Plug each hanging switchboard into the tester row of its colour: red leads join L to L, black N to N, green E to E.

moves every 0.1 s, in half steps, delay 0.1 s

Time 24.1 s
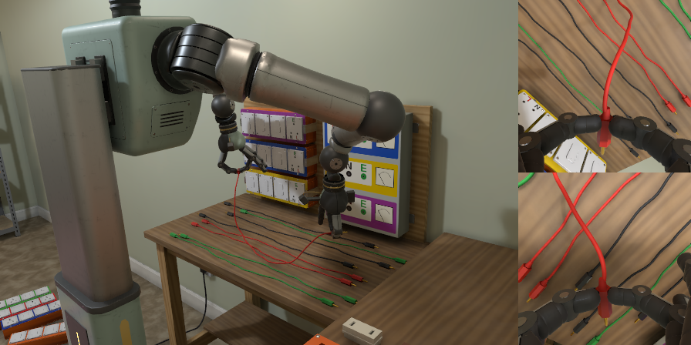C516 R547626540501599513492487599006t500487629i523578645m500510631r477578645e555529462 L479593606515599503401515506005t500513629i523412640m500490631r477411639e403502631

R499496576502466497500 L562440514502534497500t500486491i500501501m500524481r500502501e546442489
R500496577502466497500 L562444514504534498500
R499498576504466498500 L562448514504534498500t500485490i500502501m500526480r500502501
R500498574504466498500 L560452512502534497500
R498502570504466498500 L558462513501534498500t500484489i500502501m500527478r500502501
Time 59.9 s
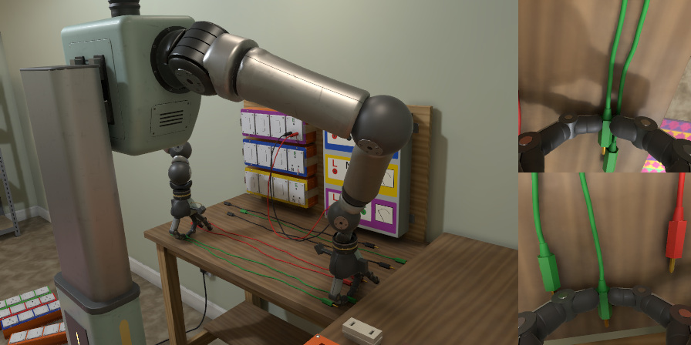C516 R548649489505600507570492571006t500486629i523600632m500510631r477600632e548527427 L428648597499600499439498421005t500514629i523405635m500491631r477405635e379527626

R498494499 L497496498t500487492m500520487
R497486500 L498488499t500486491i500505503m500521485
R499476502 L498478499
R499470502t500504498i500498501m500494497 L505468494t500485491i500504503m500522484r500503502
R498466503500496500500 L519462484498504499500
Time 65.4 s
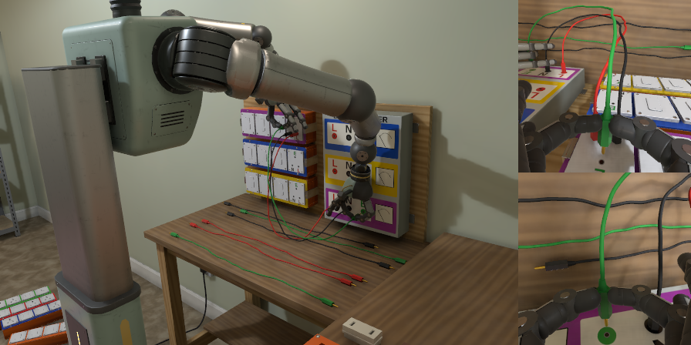C516 R569629570492598518428482567005t500487629i523578645m500510631r477579645e550526494 L517561619517598493433517572004t500513630i523422645m500491632r477421645e432473618

R502496504501498498500 L503498502
R504496505 L502500504
R504498505 L504498505
R504498505 L505498506
R505498506 L504500505
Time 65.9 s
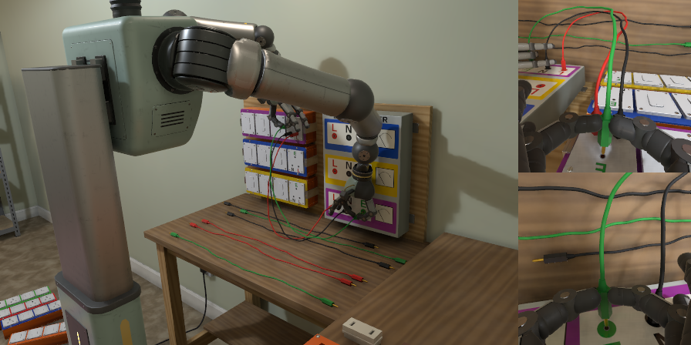C516 R570629572493598519427482566005t500487629i523578645m500510631r477579645e549525496 L519561621517598493433517572004t500513630i523422645m500491632r477421645e433473617

R505496506 L504498505
R505496506 L504498508
R507498508 L504500508
R507498510 L507498508
hold
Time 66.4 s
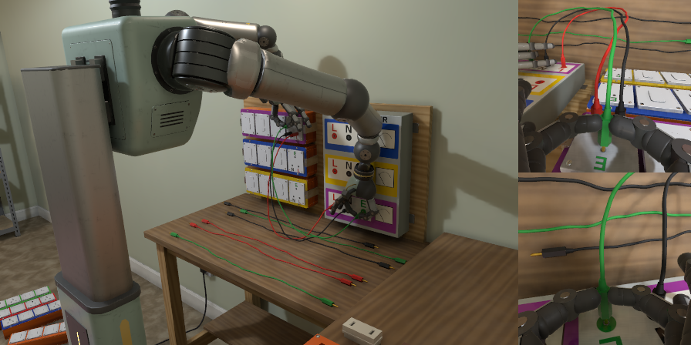C516 R572629573493598519427482566005t500487629i523578645m500510631r477579645e547525500 L520561622517598493433517572004t500513630i523422645m500491632r477421645e435474616

hold
L504500505
hold
hold
hold
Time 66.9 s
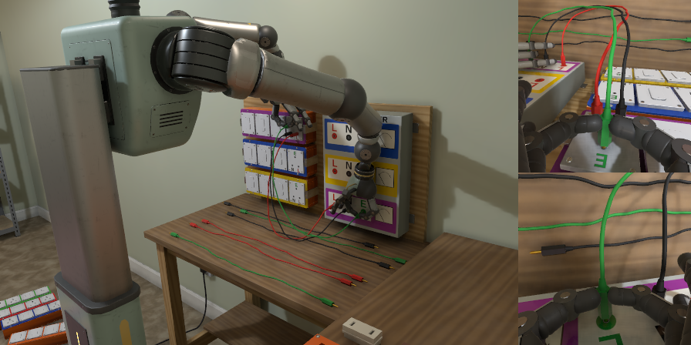C516 R572629574493598519427482566005t500487629i523578645m500510631r477579645e547525501 L521561623517598493433517572004t500513630i523422645m500491632r477421645e436474615

Rt500512492m500480487 L497500500t500487492m500520486
R500498500t500500501m500499500 L496500499t500501500m500501500
R495500496505502494500t500499500m500500501 L492500494505498494500m500500501
R490500490510504490500t500499500m500501500 L488500489511498488500t500501500m500499500
R487502488513504490500t500499500 L487502488512498487500t500501500
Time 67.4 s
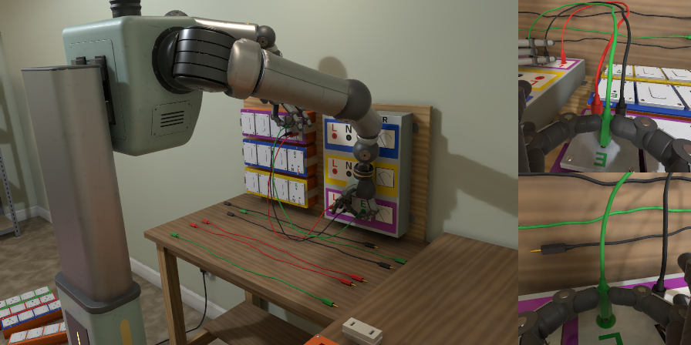C516 R572628574496598521427483566006t500486630i523578645m500511631r477579645e548526498 L521561623520598496433517572006t500514630i523422645m500490632r477421645e434474616

R487506488513502490500t500499500m500501500 L488504489512496487500t500502500m500499499
R489506492512502491500t500495500i500502499m500505500r500502499 L492504491509496487500t500506500i500498499m500495499r500498499
R490504493510502493500t500495499i500512494m500506499r500512493e507504478 L494504495507498490500i500487493m500493499r500488493
R495500496i500517491m500505499r500516490 Lt500503499i500484491m500495499r500484490
Rt500499499m500501499r500518488 L497500498501500498500t500500499i500485491m500499499r500483488
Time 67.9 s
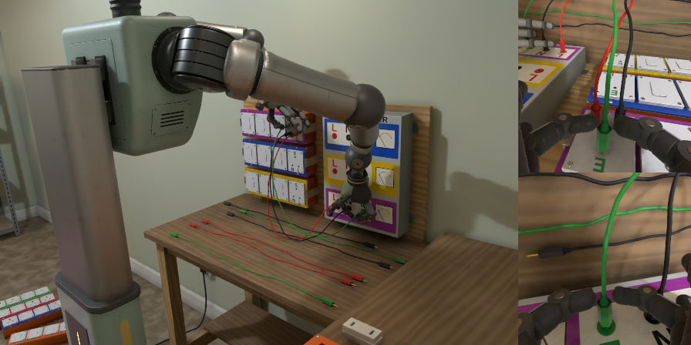C516 R570630572505595531427482566016t500482629i523584642m500516631r477585642e553527485 L519562621530595506433517572016t500519630i523415642m500484631r477415642e426474621

Rt500501500i500512491m500499500r500513490 Li500488492r500488491
Rt500503500i500509492r500510493 Lt500496500i500490492m500502500r500490493
Rt500506500m500495500 Lt500494500m500505500
Rm500495500 Lt500495500m500505500
Rt500504500m500495500 Lt500496500m500505500
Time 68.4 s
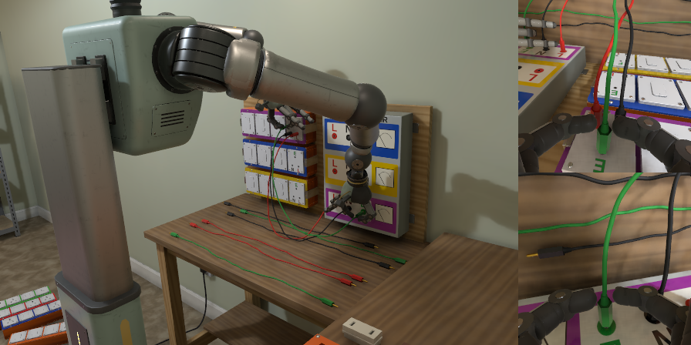C516 R570630572505595531427482566012t500485629i523597634m500514631r477602629e553527484 L519562621530595506433517572011t500515629i523399630m500486631r477398629e425474621

Rt500503500m500495500 Lt500497500m500505500
Rt500503500m500495500 Lt500497500m500505500
Rt500503500m500495500 Lt500496500m500505500
Rt500500499m500497498 Lt500499499m500504498
Rt500506496i500502498m500490493r500496504 Lt500494496i500502502m500511493r500505504
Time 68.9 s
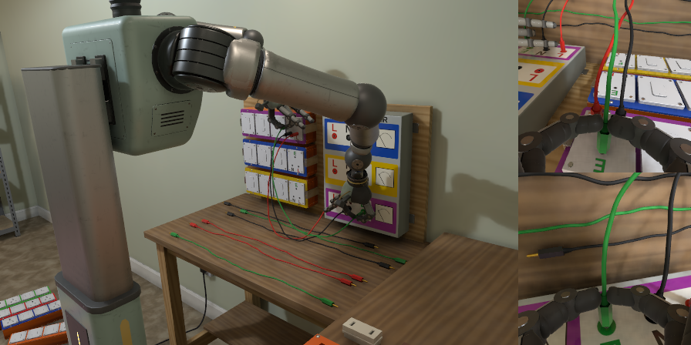C516 R570630572505595531427482566003t500488629i523598633m500509632r477603629e553527484 L519562621530595506433517572002t500512630i523398629m500491632r477397629e425474621

Rt500510494i500499501m500484489r500494505 Lt500489492i500505505m500518487r500506505
Rt500511493i500496503m500482488r500494505 Lt500487492i500508507m500520486r500506505
Ri500495504r500494505 Li500507506r500506505
Ri500495504m500483489r500494505 Li500506505r500506505
R499496502t500507496i500494504m500488493r500493505 L500496500i500506504r500507505
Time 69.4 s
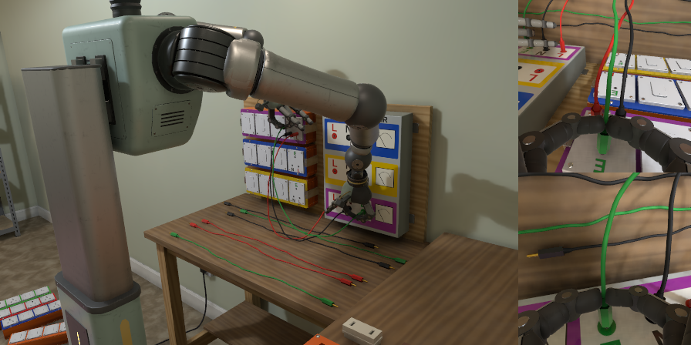C516 R570630572505595531427482566000t500489628i523593637m500507630r477596635e553527484 L519562621530595506433517572000t500510628i523405636m500493630r477404635e425474621

R501494506t500504498i500496503m500491496r500494505 L503494502i500505504r500507504
R504492508 L506494505r500507504
R509494512t500506497i500498501m500489494r500497502 L510494510i500504503r500507504
R511494516t500508496i500499500m500487492r500499501 L512496514i500503502r500507504
R514494518t500509495m500485491 L513498517i500501501r500507504
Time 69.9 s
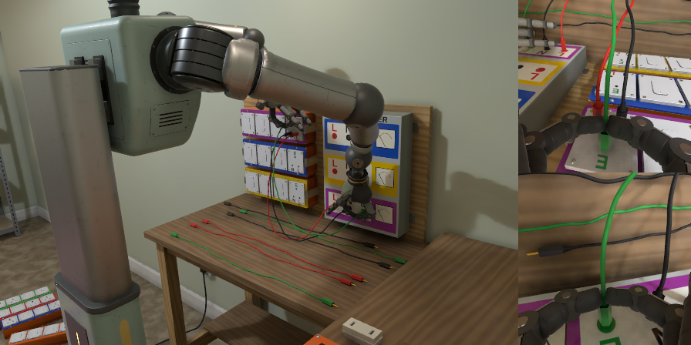C516 R571629572504595531427482566001t500489628i523588641m500507630r477587641e553527485 L520561621530595506433517572000t500510628i523411640m500493630r477415641e426474621

R517492520t500510494i500498501m500484489 L516498519
R519492524t500511493i500495503m500482488 L519496521
R523492527t500512493i500494503m500481487 L519496521
R521492523i500496502 L517496520
R521490523i500497501
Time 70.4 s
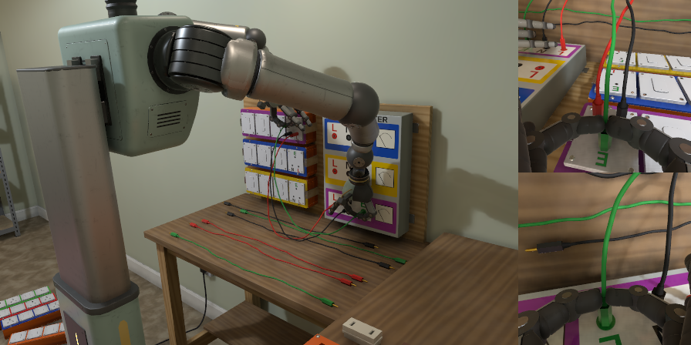C516 R572629573504595530427482566000t500489628i523583643m500507630r477589640e551527488 L521561622530595505433517572000t500510628i523412641m500493630r477420645e428475620

R519492521i500497501
R511494516 L510498513
R502496507i500497501 L502498504
R497496500 L497500498
R492498497 L492500494
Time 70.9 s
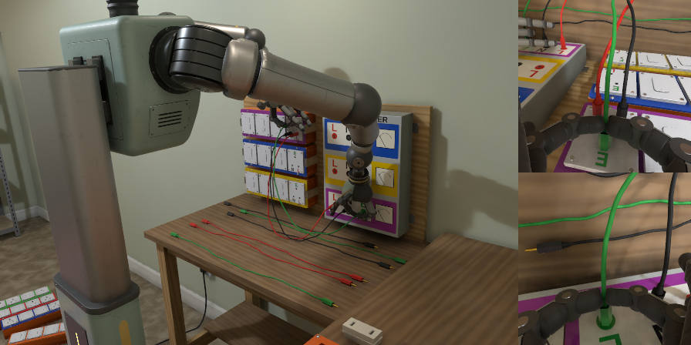C516 R572629573505595531427482566000t500489628i523578645m500507630r477589640e552527487 L521561622530595506433517572000t500510628i523412641m500493630r477420645e428475620

L492498494
Rm500482488 Lt500489493i500499499m500519487r500501500
Rt500507496i500507497m500487492r500503498 Lt500493495i500496497m500513491r500495497
Rt500499499i500517491m500499497r500509493 L495498496t500501499i500490492m500501497r500486492
Rt500494501i500519489m500508500 Lt500507501i500488490m500492500r500483490
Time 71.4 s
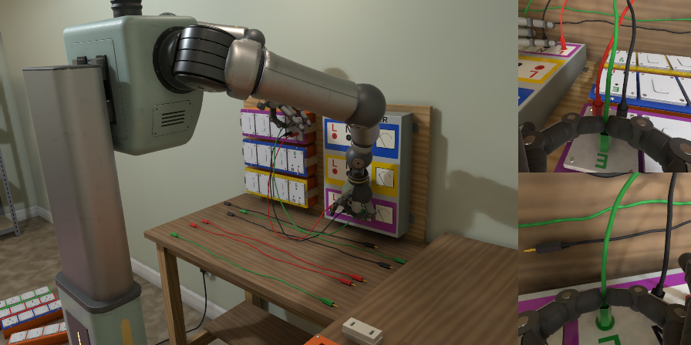C516 R571629573505595531427482566000t500489628i523581644m500507630r477590639e553527485 L520561622531595506433517572000t500510628i523410639m500493630r477419644e426474621

Rt500493501i500515490m500509500 Lt500507501i500490492m500491500r500484490
Rt500493501i500510492m500509501r500506495 Lt500507501i500493494m500491501r500489492
R498498499t500496501i500507494m500504501r500505496 Lt500504501m500496501r500493494
Rt500499500r500505496 Lt500501500r500496496
hold
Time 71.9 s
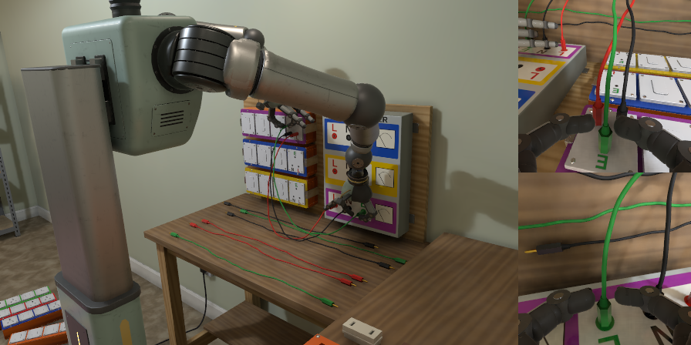C516 R571629573505595531427482566017t500482629i523601631m500517631r477596635e553527485 L520561622530595506433517572016t500518629i523398629m500484630r477399631e426474621

Rr500504497
R495496496t500498500m500502500r500504496 L495498496t500502500m500498500
R492494491r500504496 L490496493
R486490485 L484490488e496490499
R481482476 L476482482
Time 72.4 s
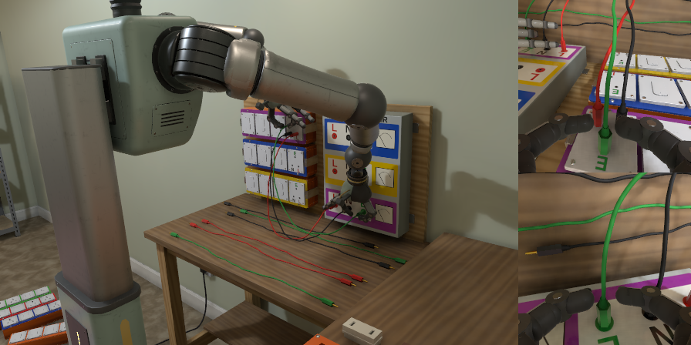C516 R570629572505595531427482566019t500481628i523602629m500518631r477601630e553527484 L519561621530595506433517572019t500519629i523398629m500482631r477398629e425474621

R483478470500502500500 L463478480
R489482464500506500500 L445478487500496500500t500501500
R492486460499512502500 L429486495497488500500
R493486455496524505500 L417494498494476501500
R491486451498532506500 L412504497493468502500
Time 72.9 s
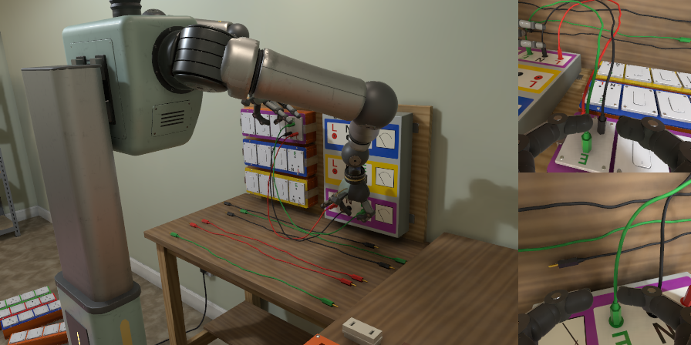C516 R567625563506595530432482571020t500480629i523602629m500519631r477603629e556525474 L505557618530595507428518567020t500520629i523398629m500482631r477398629e415471624

R488490446498534506500 L412516497493466502500e446506512
R486492448497534508500 L418526497493468502500
R486492448497534508500 L421536499495468504500
R485494447497534508500 L420548501495466504500
R481496449497534508500e501494471 L424554501493466502500
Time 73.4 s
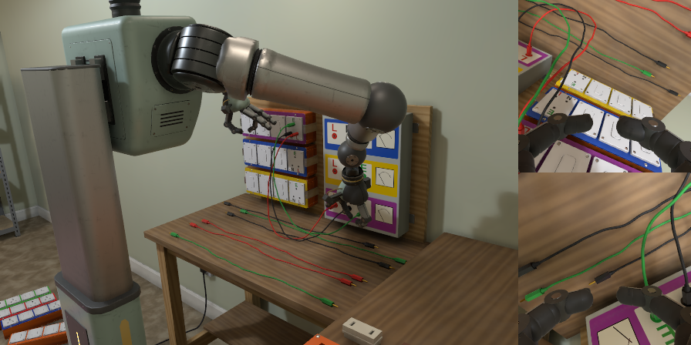C516 R564622548509596526460480590020t500480629i523602629m500519631r477603629e557525462 L482564618525596510410519540020t500520629i523398629m500482631r477398629e398474629

R481498449496534505500 L426560500493466502500
R479500447496534505500 L427564501493468502500
R478502449497534508500 L430570503493468502500
R480502450497534508500 L432574502493466502500e468538503
R481504451497534508500 L434576501495468504500e469536502
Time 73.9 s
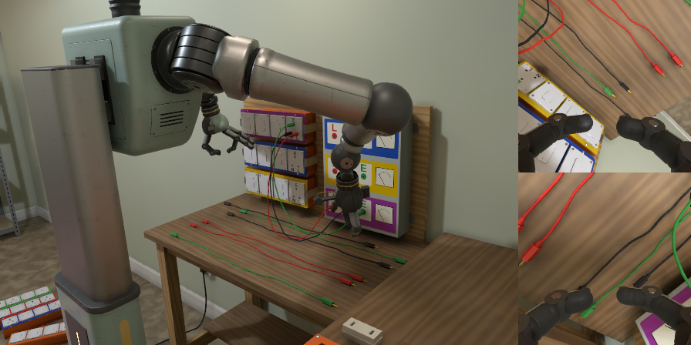C516 R559622534511597519493481598020t500480629i523602629m500519631r477603629e556524452 L463583618519598511402518508020t500520629i523398629m500482631r477398629e385485631

R480508453497534508500 L438578504495468504500e474540501
R480510456498534506500 L440580503493466502500e473542500
R482510457498534506500 L443580503494466501500e476540499
R480516456497534508500 L443582503493466502500
R482516460497534508500 L449578502493468502500
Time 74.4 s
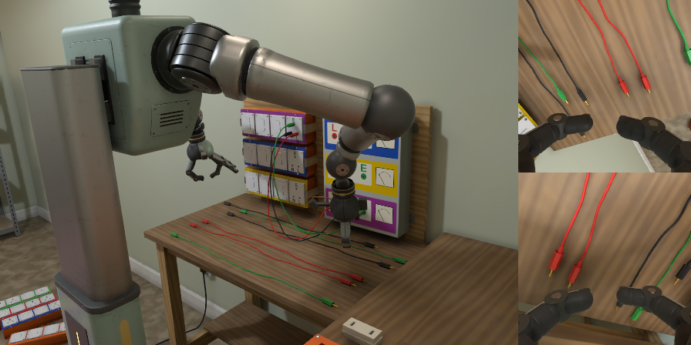C516 R554625522510599514526484595020t500480629i523602629m500519631r477603629e555525444 L446605619513599510404515475020t500520629i523398629m500482631r477398629e377496631

R485518464495536506500 L453578503494468501500
R487522468495536506500 L458578504494466501500e485548494
R489526472498534506500 L462574504493466502500e492546494
R492530474498534506500 L468566503496466502500
R494530478498532506500 L474560501496468502500
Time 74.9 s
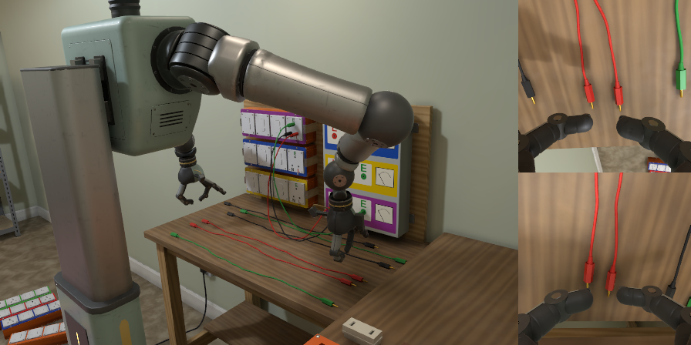C516 R550632513507599508557489581020t500480629i523602629m500519631r477603629e553527441 L435627621507599507417510445020t500520629i523398629m500482631r477398629e372508630

R496526485498526506500 L483546500494476501500
R498524489499518504500 L489534502497484500500
R498524493499508502500 L492530501500492500500
R499520494 L494522501500496500500
L497510500
